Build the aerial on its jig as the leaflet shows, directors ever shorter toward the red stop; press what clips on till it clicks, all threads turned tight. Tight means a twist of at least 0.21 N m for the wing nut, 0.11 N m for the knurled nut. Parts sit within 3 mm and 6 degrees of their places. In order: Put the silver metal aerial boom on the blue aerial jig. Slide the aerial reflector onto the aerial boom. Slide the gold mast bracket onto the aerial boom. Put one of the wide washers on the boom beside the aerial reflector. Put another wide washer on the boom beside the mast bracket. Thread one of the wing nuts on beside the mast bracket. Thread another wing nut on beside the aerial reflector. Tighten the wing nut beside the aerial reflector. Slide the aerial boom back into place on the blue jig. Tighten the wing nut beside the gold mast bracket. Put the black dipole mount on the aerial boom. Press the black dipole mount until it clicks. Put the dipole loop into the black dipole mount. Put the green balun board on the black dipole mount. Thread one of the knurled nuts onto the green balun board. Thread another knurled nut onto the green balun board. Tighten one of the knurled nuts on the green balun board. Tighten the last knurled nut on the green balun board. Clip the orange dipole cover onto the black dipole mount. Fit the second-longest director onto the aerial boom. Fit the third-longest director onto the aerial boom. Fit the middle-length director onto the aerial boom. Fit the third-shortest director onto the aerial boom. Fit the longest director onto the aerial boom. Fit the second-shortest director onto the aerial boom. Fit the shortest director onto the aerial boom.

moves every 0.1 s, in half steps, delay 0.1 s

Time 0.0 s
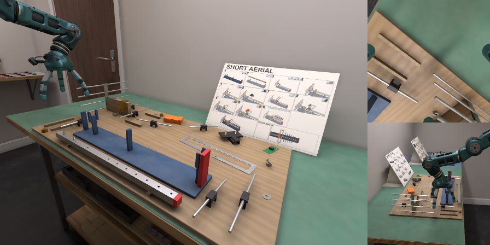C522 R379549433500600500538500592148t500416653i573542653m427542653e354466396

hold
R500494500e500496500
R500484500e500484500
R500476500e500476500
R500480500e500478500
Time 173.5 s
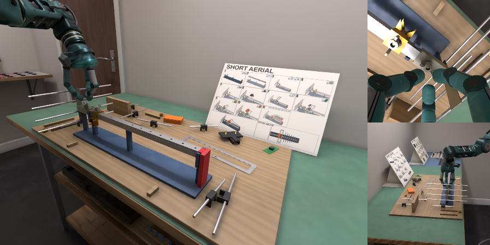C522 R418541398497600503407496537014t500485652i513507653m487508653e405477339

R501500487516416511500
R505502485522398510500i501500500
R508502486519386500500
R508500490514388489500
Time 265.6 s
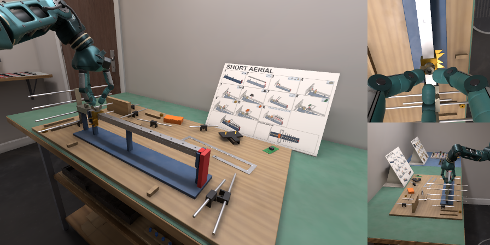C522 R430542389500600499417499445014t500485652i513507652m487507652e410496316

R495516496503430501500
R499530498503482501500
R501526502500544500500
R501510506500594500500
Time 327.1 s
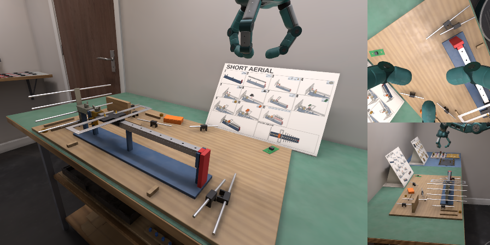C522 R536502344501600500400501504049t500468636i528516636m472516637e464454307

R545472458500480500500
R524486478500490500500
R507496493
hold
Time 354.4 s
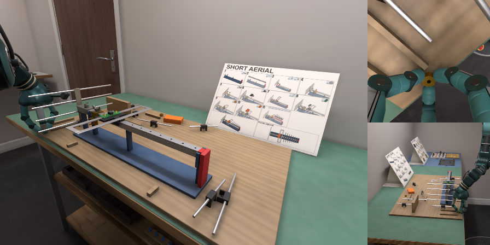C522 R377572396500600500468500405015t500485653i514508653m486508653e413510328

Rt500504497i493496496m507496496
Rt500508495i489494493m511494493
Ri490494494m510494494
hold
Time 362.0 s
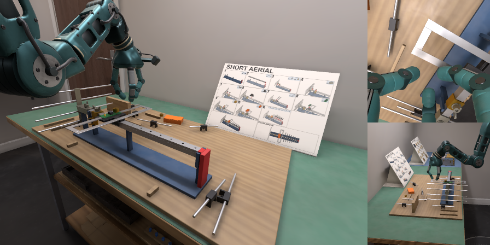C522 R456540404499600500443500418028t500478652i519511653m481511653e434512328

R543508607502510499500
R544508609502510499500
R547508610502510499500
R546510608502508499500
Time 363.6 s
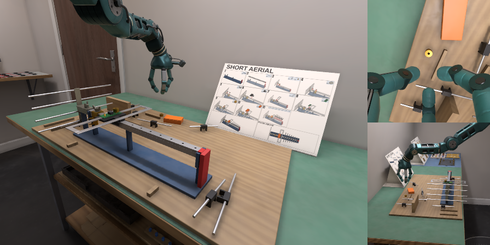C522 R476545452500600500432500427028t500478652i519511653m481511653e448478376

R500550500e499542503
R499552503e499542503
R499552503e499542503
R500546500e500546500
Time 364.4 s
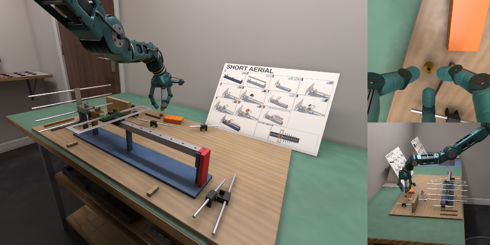C522 R476565452500600500432500427028t500478652i519511653m481511653e448495376

Re498518497
hold
hold
hold
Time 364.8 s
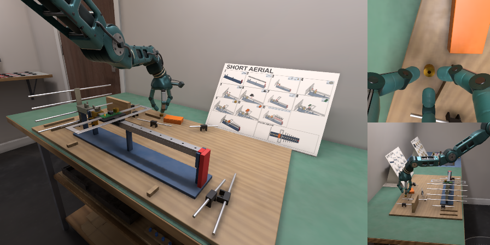C522 R476566452500600500432500427028t500478652i519511653m481511653e447500376

hold
R500512500500502500500
R500524500
R500526500
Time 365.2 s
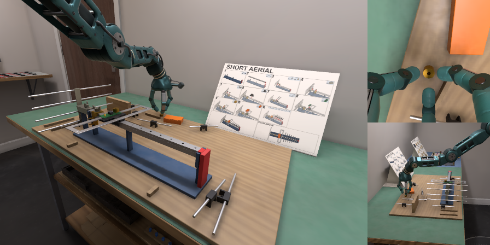C522 R476568452500600500432500427028t500478652i519511653m481511653e447499376

R500522500
R500516500
R500512500
hold
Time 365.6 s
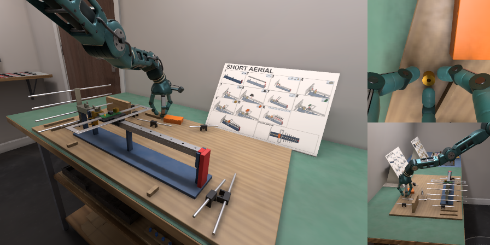C522 R476572452500600500432500427028t500478652i519511653m481511653e448497377

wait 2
Rt500502501i497498500m503498500
Rt500504500i495497500m505497500
Rt500505500
Rt500506499i494497499m505497499
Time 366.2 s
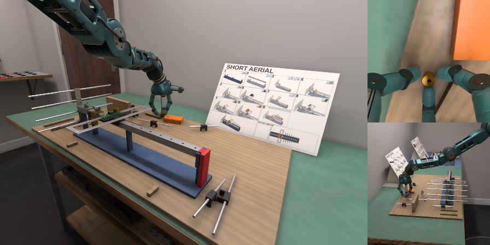C522 R476572452500600500432500427023t500480653i518510653m484509653e448497378

R499504503t500505500i494496499m505497500
Rt500505500i494497499m505497500
Rt500500499i498499499m501499499
Rt500503498i493496496m505497496
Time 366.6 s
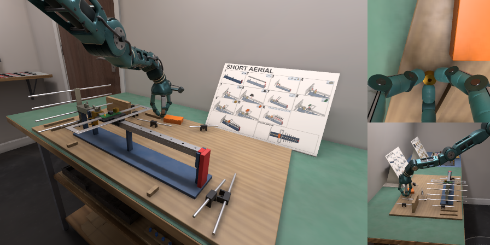C522 R476572452500600500431500427015t500485653i515509654m488507654e448496378

Rt500506496i489494494m509495494
Rt500508496i488493493m511494493
Rm510494495
hold
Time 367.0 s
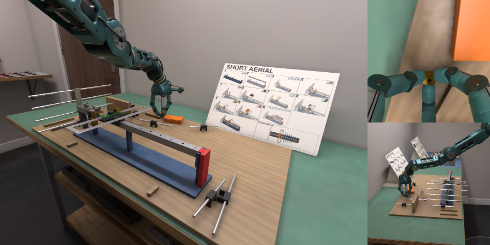C522 R476572452500600500432500427013t500486651i514508652m489506652e448496378

hold
R500498500
R500490500i489493495e499492498
R500476500e500474500
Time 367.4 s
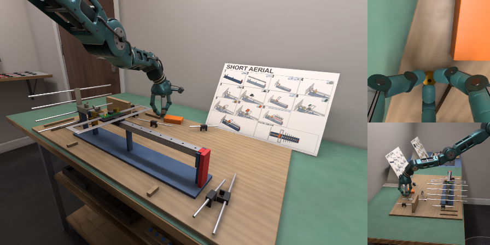C522 R476572452500600500432500427012t500486651i514508652m489506652e448496378

R501460502e499462498
R500448500e499468494
R499448498e499470494
R500454500e500464496
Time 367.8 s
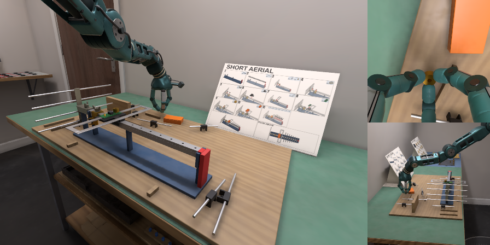C522 R476563452500600500431500427013t500486651i514508653m489506652e448490377

R500462500e500460500
R500466500e500460500
R500462500e500462500
R500460500e500462500
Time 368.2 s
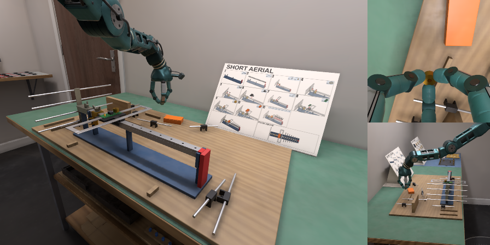C522 R476556452500600500432500427013t500486651i514508653m489506652e448483377

R500462500e500460500
R500462500e500460500
R500464500e500460500
R500462500e499462498
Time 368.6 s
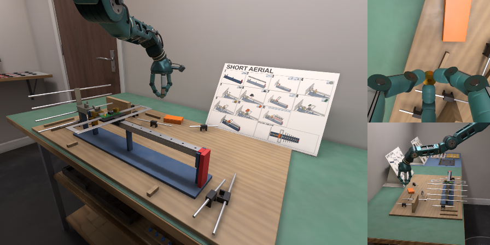C522 R476548452500600500432500427013t500486651i514508653m489506652e448475377

R500462500e499462498
R500462500e500462500
R500464500t500507497i489492493e500462500
R500466500e500462500
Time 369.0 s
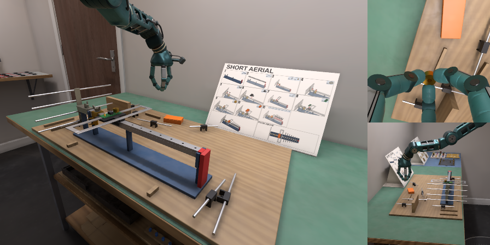C522 R476540452500600500432500427013t500486651i514508653m489506652e448467377

R500474500e502456503
Ri490493494m510494494e502466503
Ri490493494
Ri490493494
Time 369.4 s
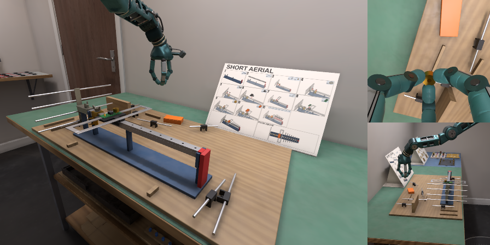C522 R476535452500600500432500427012t500485652i514508652m489506652e448459378

Ri489492494m509494495
Ri489492494m509494495
Ri489492494m509494495
Ri490492494m509494495 B493500500
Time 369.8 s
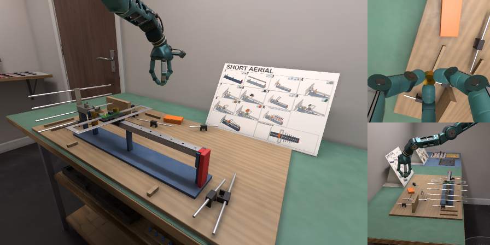C522 R476535452500600500432500427012t500486652i514508652m489506652e448459378

Ri490492494m509494495 B481500500
Ri490492494m509494495 B466500500
R495492492i490492494m509494495 B453500500
Ri490492494m509494495 B444500500
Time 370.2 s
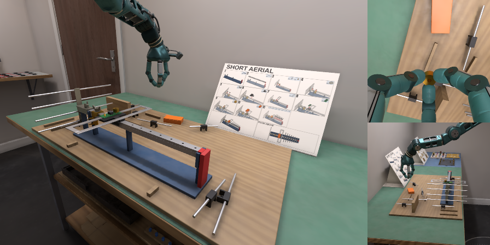C522 R472536445499600499432499427012t500486652i514508652m489506652e444459372

Ri490492494m509494495 B439500500
Ri490492494m509494495 B438500500
Ri490492494m509494495 B441500500
Ri490492494m509494495 B449500500
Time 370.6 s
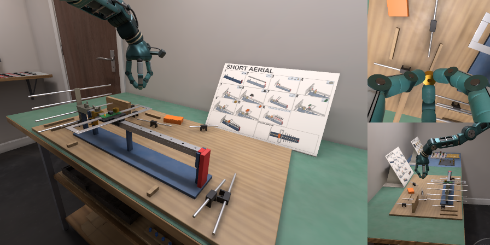C522 R456535423500600500432500427012t500486652i514508652m489506652e430459352

Ri490492494m509493495 B460500500
Ri490492494m509493495 B474500500
Ri490492494m509493494 B488500500
Ri490492494m509493494
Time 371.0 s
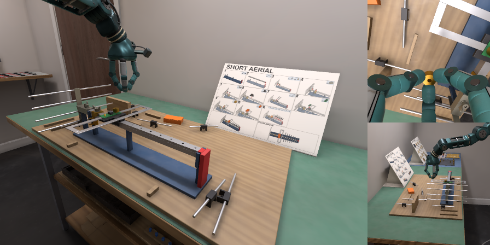C522 R448534410500600501432501427012t500486652i514508652m489506652e420460337

Ri490492494m509493494
Ri490492494m509493495
Ri490491494m509493495
R497494495i490491494m509493495
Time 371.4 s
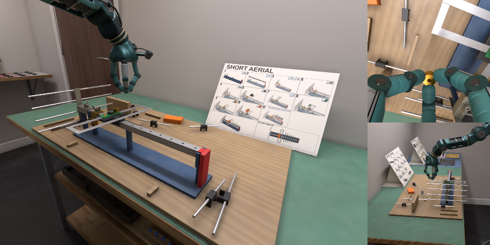C522 R449536412500600500432500427012t500486652i514508652m489506652e420459337

Ri490491494m509493495
Ri490491495m509493495
Ri490491495m509493495
Ri490491494m509493494
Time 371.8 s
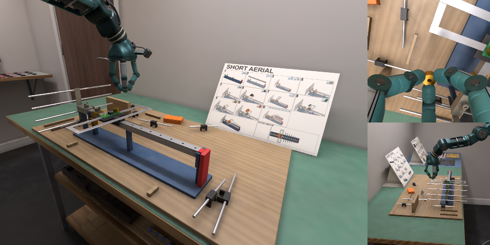C522 R448535411500600500432500427013t500486652i514508653m489506652e420460337

Ri490491494m509493495
R498500485500508500500i490491494m509493495
R493500459500524500500i490491494m509493495
R491504437500538500500i490491494m509493495
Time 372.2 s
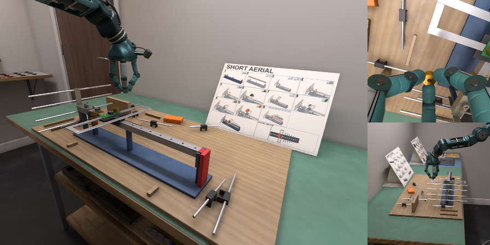C522 R448535409500600500429500430012t500486652i514508653m489506652e420461336

R488504416500552500500i490491494m509493495
R485506396499562498500i490491494m509493495
R481506390497568499500i490491494m509493495
R481506394497566499500i490491494m509493495
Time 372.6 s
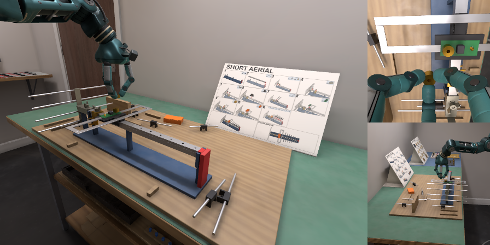C522 R446536391501600501408501462012t500486652i514508653m489506652e415478321

R485518420497552499500i490491494m509493495
R489534445497534499500i490491494m509493495
R495530473498518501500i490491494m509493495
Ri490491494m509493495
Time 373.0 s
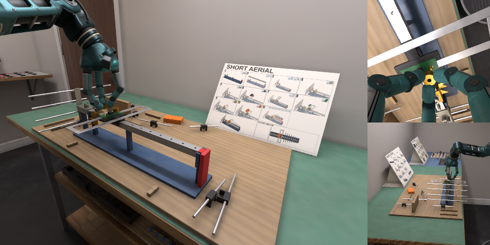C522 R443541375501600500400501494012t500486652i514508653m489506652e411487311

Ri490491493m509493494
Ri490491493m509493494
R500500500i490491494m509493495
R500506500i490491494m508493495
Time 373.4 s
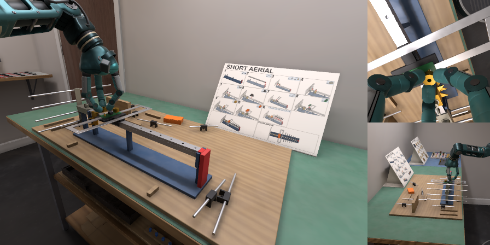C522 R443542375500600500400500495012t500486652i514508652m489506652e411487310

R500512500498500501500i490491494m508493495
R500512500i490491494m509493495
R503506501i490491494m509493495
Ri490491494m508493495
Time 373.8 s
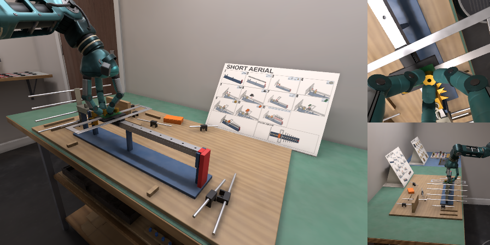C522 R443544375500600499400500495012t500486652i514508652m489506652e411487310

R501500502i490491494m508493495
R498500501i490491494m509493495
R498502501t500508497i490491494m508493495
R497502499i490491494m508493495
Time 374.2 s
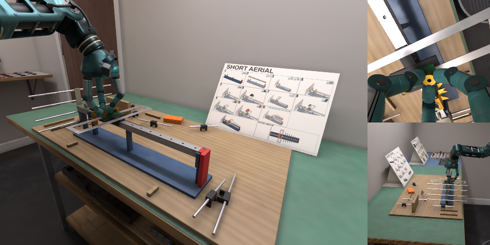C522 R443544375500600499400500495012t500486652i514508652m489506652e411487311

R497502499i490491494m508493495
R499502498i490491494m509493494
R501502497i491491494m509493494
Rt500508496i491491494m508493494
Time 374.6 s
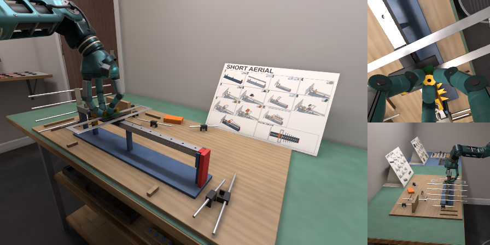C522 R443544375500600499400500495012t500486652i514508652m489506652e411487310

R502502499i491491494m508493495
Ri491491494m508493495
R500502500i491491494m509493495
Rt500507497i491491494m509492495
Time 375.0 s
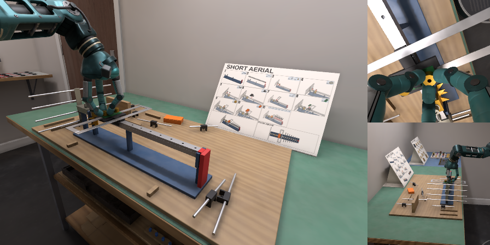C522 R443545375500600499400500495012t500486652i514508652m488507652e411487310

Ri491491494m509493495
Ri491491495m509492495
Ri491491494m509492494
Rt500506497i492492495m507494495
Rt500503499i497497498m503497498
Rt500499500i501500500m499500500
Rt500499500
Rt500498500i501501500m499501500
Rt500498500i502501500m498501500
Rt500497500i503502500m497502500
Ri502501500
Rt500498500m497502500
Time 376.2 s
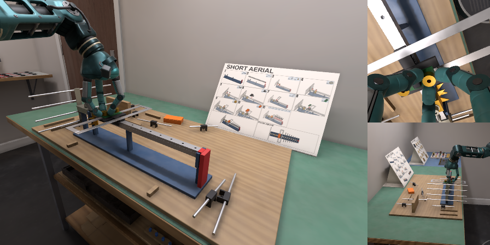C522 R443545375500600499400500495019t500482652i516510653m485508652e411487311

hold
Rt500499500
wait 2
R500480500500498500500
R500460500500494500500t500502500i497498500m502499500
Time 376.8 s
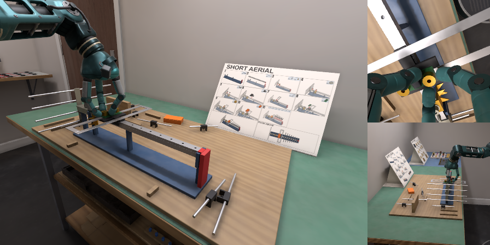C522 R443545375500600499400500495024t500480652i517510653m483510652e411487310

R500460500500478500500t500504500i495497500m504498500
R499474498500460500500t500504500
R501488497500448500500t500504500i495497499m504498500
R502494499500444500500t500504500i496498500m504498500
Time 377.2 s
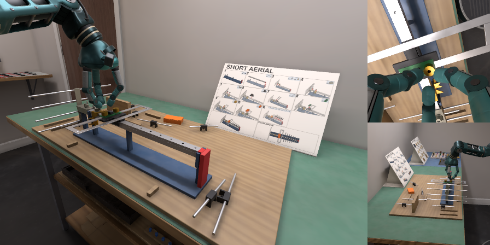C522 R443538375500600499403500475015t500484652i513508653m486508652e411489307

R502496499501442502500t500504500m504498500
R500496500501440502500t500502500i497498499m503498499
R499498498500440500500t500505498i492496496m507496496
R499498498502444499500t500501500i498499499m501499499
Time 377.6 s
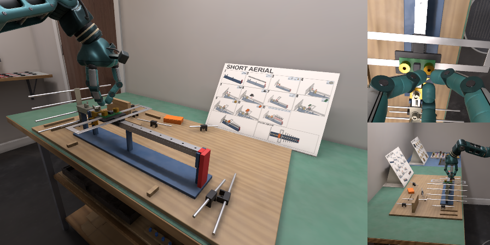C522 R443537375500600499422499438006t500488652i509505652m490506652e412491302

R501512497503454501500t500503498i496498498m504498498
R502522499501468502500t500505497i493496496m507496496
R502520499t500499501i501501501m498501501
R500508500500496500500t500500501i499499499m500500501
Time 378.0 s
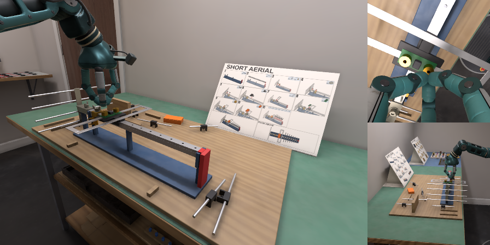C522 R443539375500600500442500418000t500491651i506504651m493504650e412492299

Ri499499499m501500500
Rt500499500i502501501m499500501
R500502500t500499501
R500516500
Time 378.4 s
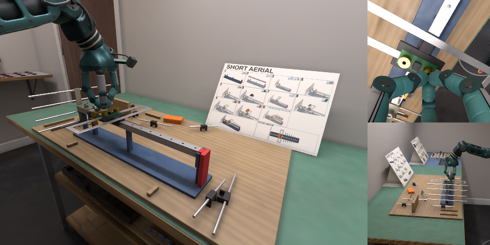C522 R443540375500600500444500417004t500489652i508505652m491505652e412493299

R500528500500506500500
R500522500500544500500
R500512500500586500500
R501512502498612501500m498501502
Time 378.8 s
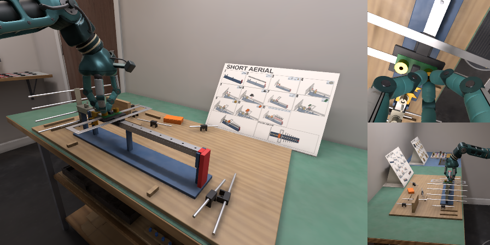C522 R443542375500600500422500437004t500489653i509505652m492505651e412492301

R501512502498622501500
R501512502497626499500m497501503
R501512502497628499500
R500512500497628499500m496502503
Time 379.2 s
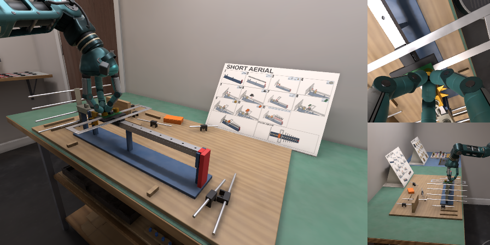C522 R443542375499600501402499520004t500489653i509505652m493504651e412484314

R502512499497624499500
R502504499496586500500m495503504
R501496497496536500500t500501499m494503504
R501494497498470501500
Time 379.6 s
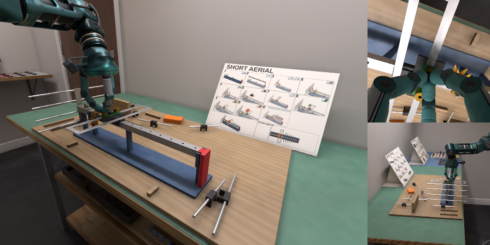C522 R443542375500600500430500572004t500489653i509505652m492504652e416476324

R502496499500414500500m494503503
R499498498500382500500t500499500m499500500
R498498497500376500500m502499498
R501500497500376500500m503498498
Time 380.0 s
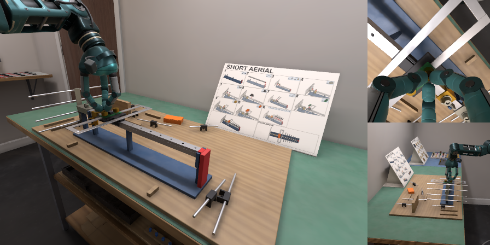C522 R443542375499600500402499518007t500489652i509505652m488507654e413483316

R502500499502376499500
R502500499502376499500
R502500499502380499500
R501506502503416501500
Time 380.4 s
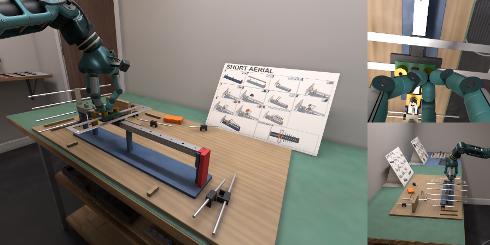C522 R443542375500600499424499435006t500489652i509505652m490506653e411491302

R500514500503462501500
R499516498501522502500
R499514498498576501500
R498514501498608501500i502501502
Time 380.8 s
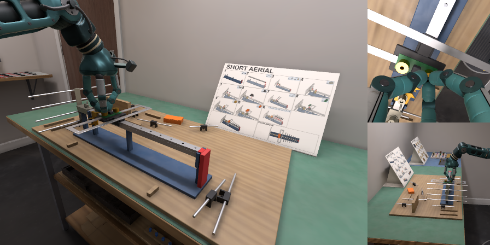C522 R443542374500600500426500433005t500489652i508505651m490506653e412492300

R497512502500622500500
R499512503500628500500
R499512503498628501500i502501502
R500512504497628499500i502501502
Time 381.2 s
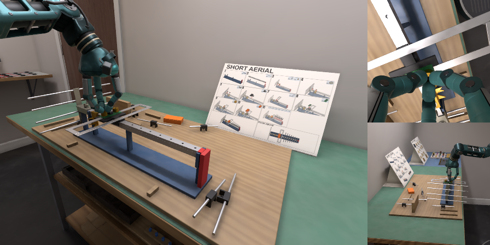C522 R443543374499600501401499513005t500489652i508505651m490506652e412485313

R500512504497628499500
R500506504499602498500i503502503
R502498503499554498500
R502494503499490498500
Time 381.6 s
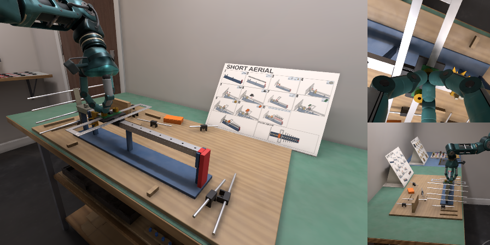C522 R443542375500600501430499572005t500489652i508505652m491505652e415476324

R501496502500430500500
R498498497500392500500
R499498494499378498500
R500500496499374498500
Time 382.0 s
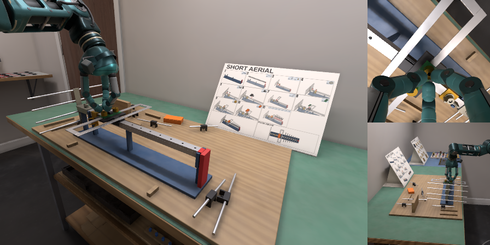C522 R443542375499600500403499525007t500489652i511506654m491505652e413482317

R502500499500374500500i499499499
R502500499502378499500i498499498
R502500499502380499500
R502504499502402499500
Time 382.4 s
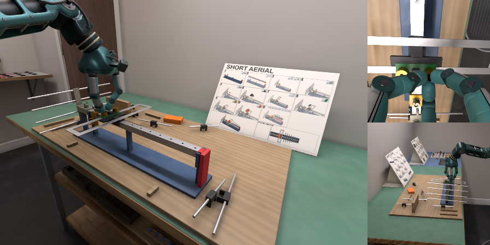C522 R443542375500600499419499441006t500489652i510506653m491505653e411491303

R503512501503448501500
R500516500501504502500
R499514498498562501500
R499514498498600501500
